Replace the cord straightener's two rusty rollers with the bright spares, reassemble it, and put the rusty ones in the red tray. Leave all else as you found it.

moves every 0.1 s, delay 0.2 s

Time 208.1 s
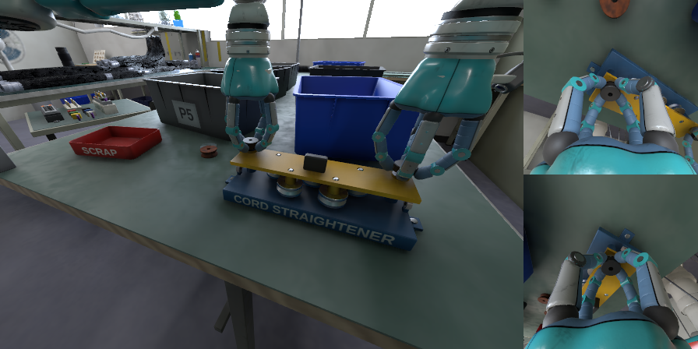C532 R549534306500600500434500425021t500484622i517500623m500518623r482500623e606471262 L495534327499600499564501577021t500517622i518500622m500483622r483500622e423482324 E522532

R499498500500552501500 L500497500501553500500
R499498500500552501500e500498500 L500497500501553499500
R499498500500553500500 L500498500500552499500
R499498500500553500500 L500498500501552499500
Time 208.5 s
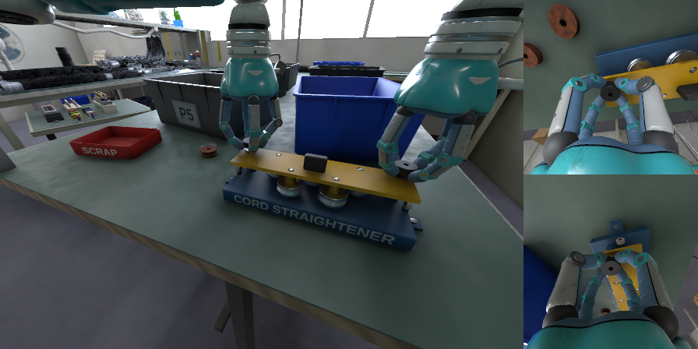C532 R549534306500600500400500492021t500484622i517500623m500518623r483500623e606472262 L495534327499600499599501510021t500517622i517500622m500482622r483500622e423480324 E522532

R499498500500552500500 L500497500501552500500
R500498500500552500500 L500497500501552500500
R500498501500553501500e500499500 L500498500500553500500
R500498501500553501500 L500497500500553499500
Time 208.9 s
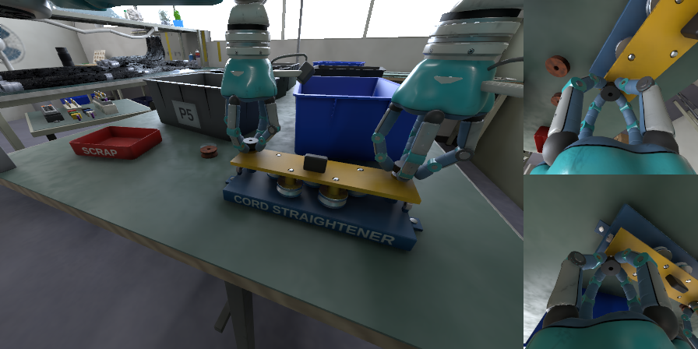C532 R549534306500600500423500564021t500484622i517500623m500518623r483500623e606472262 L495534327499600500579501438021t500517622i517500622m500483622r483500622e423479324 E522532

R500498501500553500500 L500497500500553499500
R500498500500552500500 L500498500501552499500
R500498500500552500500 L500497500501552500500
R500498500500553500500e500500500 L500497500501553500500
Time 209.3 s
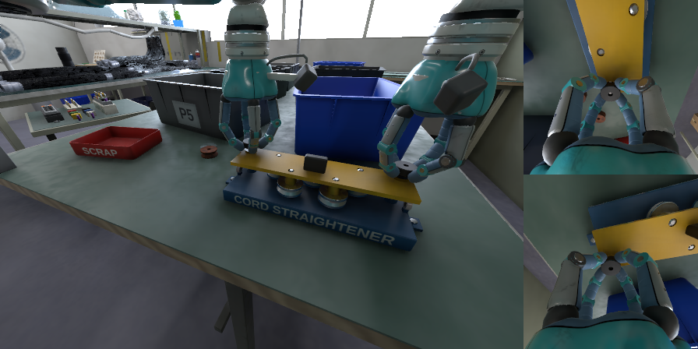C532 R549534306500600500490500599021t500483622i517500623m500518623r482500623e606473262 L495534327500600500513501401021t500517622i517500622m500483622r483500622e423478324 E522532

R500498500500553500500 L501498500500553500500
R501498500500553500500 L501497500500552500500
R501498500500553501500 L501497500500552499500
R501498500500552500500e500501500 L500497500500552499500
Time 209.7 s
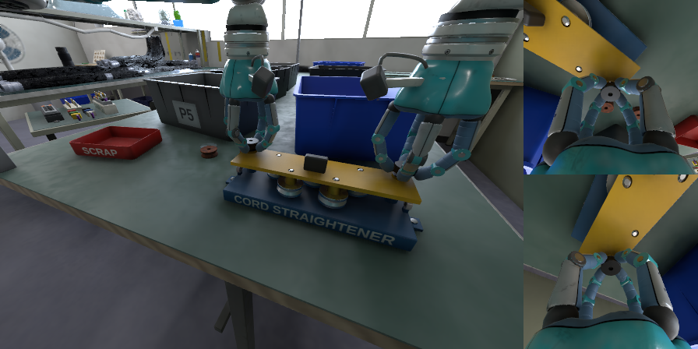C532 R549534306501600500554500584021t500484622i517500623m500518623r482500623e605473262 L495534327500600501448501414021t500517622i518500622m500483622r483500622e423477324 E522532

R501498500500549500500 L500497500501549499500
R501498500500531500500 L501497500501532500500
R501497499500512500500
L500497499500502500500
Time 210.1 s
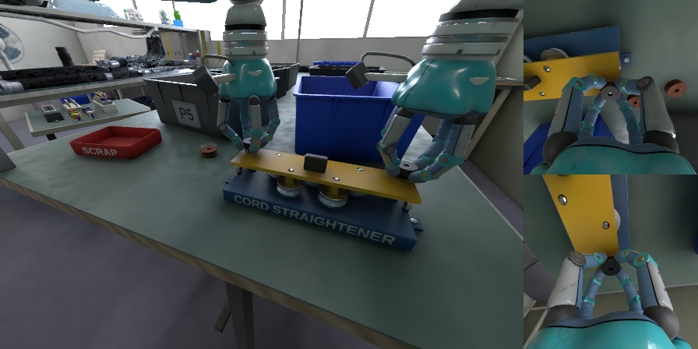C532 R549534306500600500597500525021t500484622i517500623m500518623r482500623e605474262 L495534327501600500404501472021t500517622i518500622m500483622r483500622e422476324 E522532

hold
Rt500517491i474500484m500475485r526500484 Lt500483491i476500486m500524485r525500485
R501498499500498500500t500506497i490500496m500491496r510500496 L501497500500498500500t500494497i491500496m500509496r509500496
R501498499500496500500t500499500i501500500m500501500r499500500 L501497500500497500500t500501500i501500500m500499500r499500500
R500498499500493500500t500498500i502500500m500502500r498500500 L500498499500493500500t500502500i502500500m500498500r498500500
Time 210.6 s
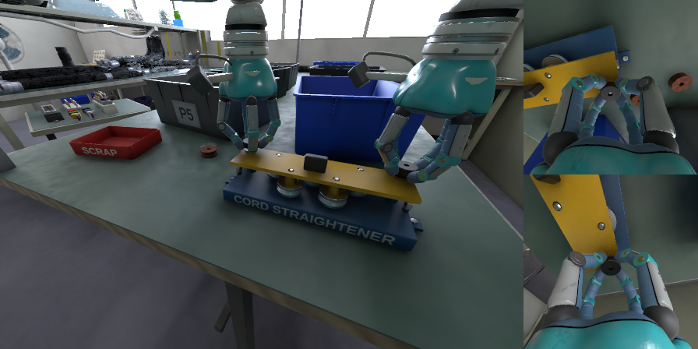C532 R549534306500600500599500514021t500483622i517500623m500518623r482500623e605474262 L495534327501600500401501483021t500517622i518500622m500483622r483500622e422476324 E522532

R500498499500486500500t500497500i503500500m500503500r497500500 L500498499500486500500t500502500i502500500m500497500r497500500
R500498499501471500500t500497499i503500499m500504499r497500499 L500498499500471500500t500503500i503500500m500496500r496500500
R500498499501456500500t500495500i506500500m500505500r495500500e499496501 L500499499500456500500
R500499499500449500500i505500500r496500500 L500499499500449500500
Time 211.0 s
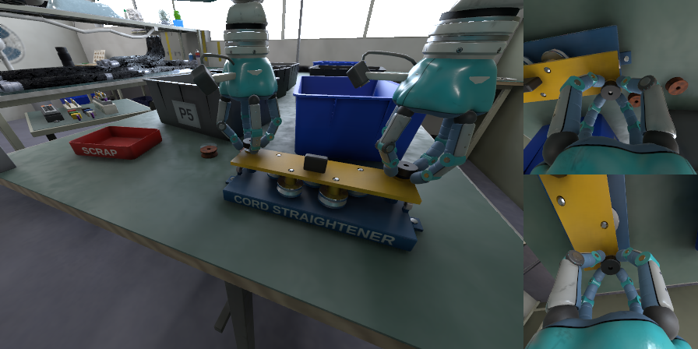C532 R549534306500600499598500522026t500480623i519500624m500520623r480500624e605474262 L495534328501600500403501475026t500520623i520500623m500481623r481500623e422476324 E522532

R500499500500448500500 L499499499500447500500r498500500
R499499499500448500500 L499499499500447500500t500501500i501500500m500498500r498500500
R499499499501447500500 L500499499499448500500t500502500i502500500r498500500
R499499499501447500500e499496501 L500498499499448500500r498500500
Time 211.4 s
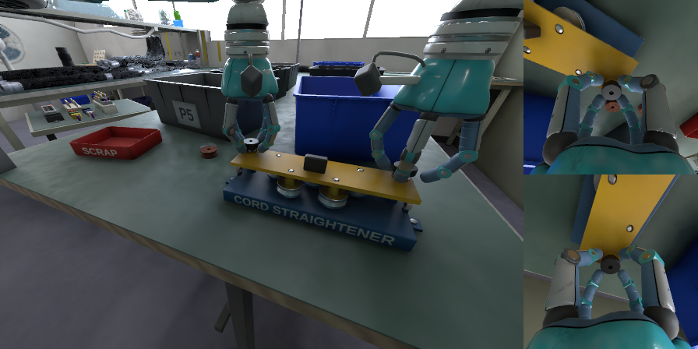C532 R549534306500600500559500581035t500476623i525500623m500524623r475500623e606474262 L495534328500600501444501417032t500523623i523500623m500477623r478500623e423477324 E522532

R500498499501447499500 L500498499500447500500
R500498500501448499500 L499499499500448500500m500499500e500500500
R500499499500448500500 L499499499500448500500t500501500
R500499499500448500500 L500499499500447500500
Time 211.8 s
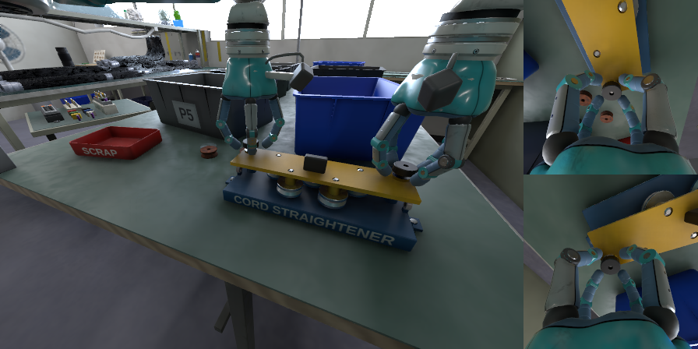C532 R549534306500600500485500599036t500475623i525500623m500525623r475500623e606472262 L495533328500600501518501402035t500524623i525500623m500476623r475500623e423478324 E522532

R500498499500448499500 L500499499500448500500
R499498499500448499500 L500499499500448500500
R499498499500447500500e499497501 L500498500500447500500
R500499499500447500500 L500498500500447500500
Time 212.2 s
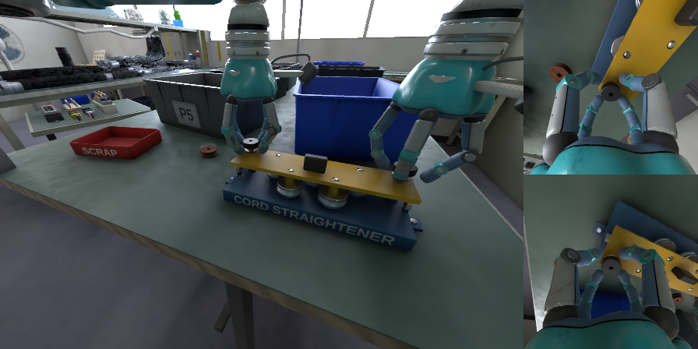C532 R549534306500600500427500568036t500475623i525500623m500525623r475500623e606472262 L495534327499600500576501435037t500525623i525500623m500475623r475500623e423479324 E522532

R500499499501448500500 L499498499499448500500
R499499499501447500500 L499499499499448500500
R500498499501448500500 L500499499500448500500
R500498500500448500500e500497500 L500498499500447501500
